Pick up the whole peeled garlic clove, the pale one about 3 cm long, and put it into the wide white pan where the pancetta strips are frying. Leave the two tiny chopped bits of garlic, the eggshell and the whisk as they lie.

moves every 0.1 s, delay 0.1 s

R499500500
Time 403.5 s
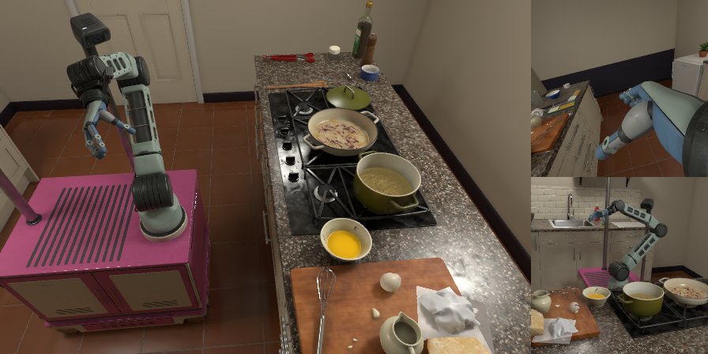C546 R408629405573557462462488408081t513490603i518589604m503590605r489590602l476588586e368655539

Rm500499500
Ri498500500m500484499r500491501l500498501
Ri496500500m500463488r500464495l502480506
Ri496500500m501452468r502446473l505455497
Ri497500500m502463463r502455456l506447474
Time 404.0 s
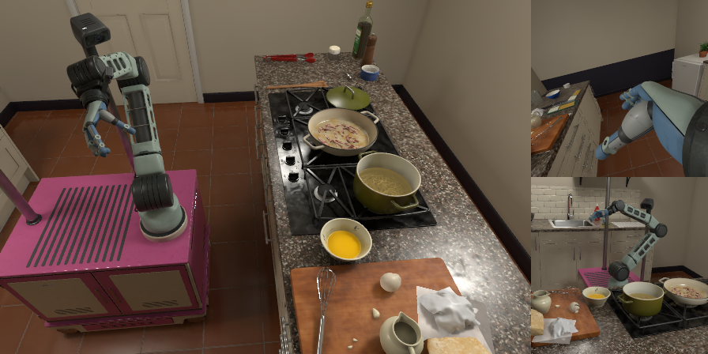C546 R408629405573557462462488408069t513490603i514589604m504554594r489556597l478568591e368655539

Rm502482471l504465460
Rm501495487
Rm500498494l500501485
Rm500500496r500500498l500501496
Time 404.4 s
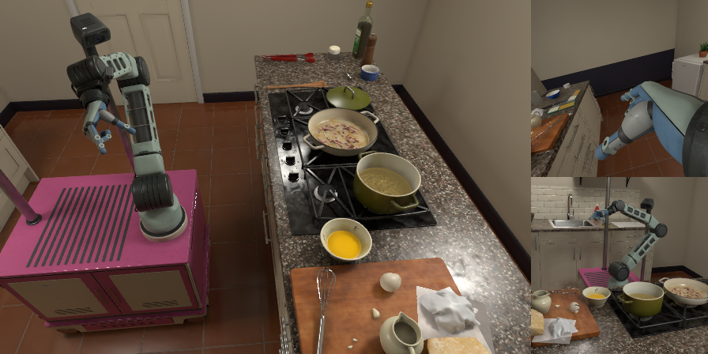C546 R408629405573557462462488408061t513489603i513589604m505536565r491533559l482533552e368655539

R500499499r500500496l500500498
R501498498501500500500
R502497495502500500500r500500498e499494495
R503496493503501500500r500500499e498491491
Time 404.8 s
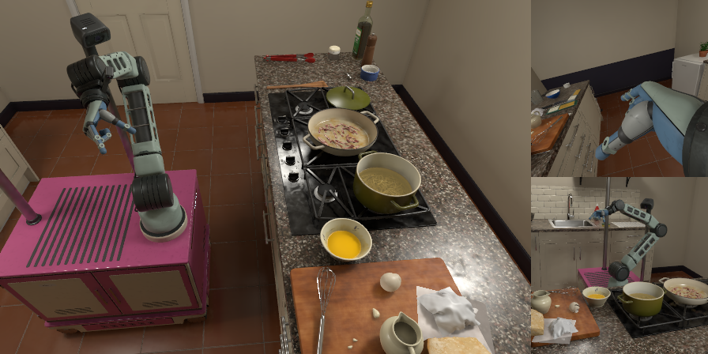C546 R408628405573557463462489408061t513489603i513589604m505537563r491533556l482533550e368654538

R505495490505501499500e498488488
R507494488506501499500e499485484
R509493485507502500500e499482481
R512493482508503500500e499479477
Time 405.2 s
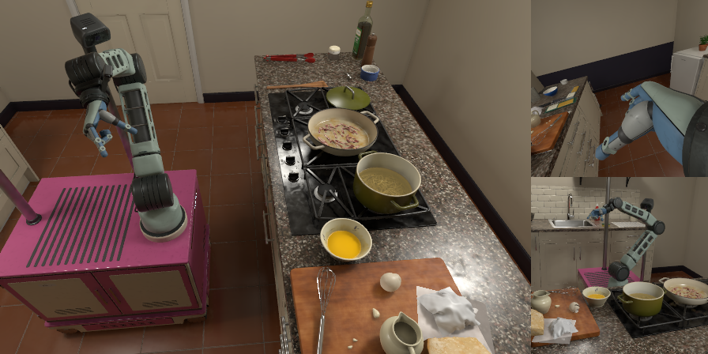C546 R412626400572560467460498409061t513489603i513589604m505537563r491533556l482533550e368647531

R514492479508504500500e500477473
R516491477509504500500e501476469
R518492475510505500500e502474465
R521493473510506500500e503475462
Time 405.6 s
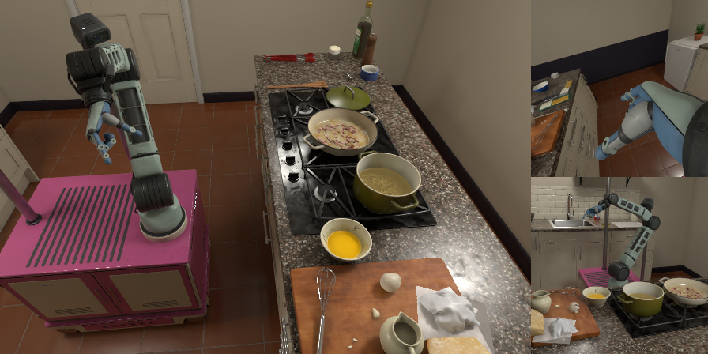C546 R419623390570565471454510412061t513489603i513589604m505537563r491533556l482533550e369637518

R524493471510506500500e505475459
R526494469509507501500e508475455
R529497469508507502500e509477454
R534500468508507503500e512478451
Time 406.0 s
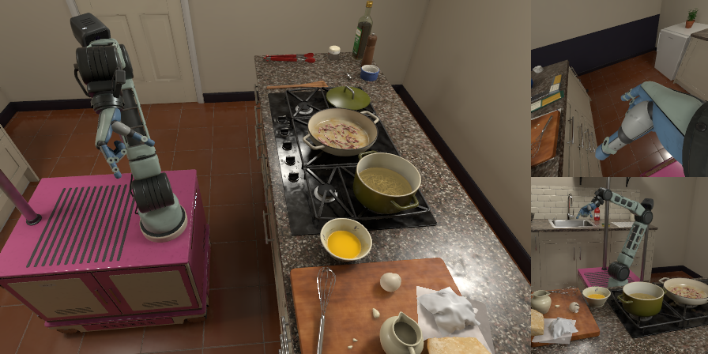C546 R431621377566570473445521420061t513489603i513589604m505537563r491533556l482533550e372626498

R538502468507507504500e515480449
R542505469505507505500e517482448
R547508471503507506500e520485448
R552510473502506506500e524488447
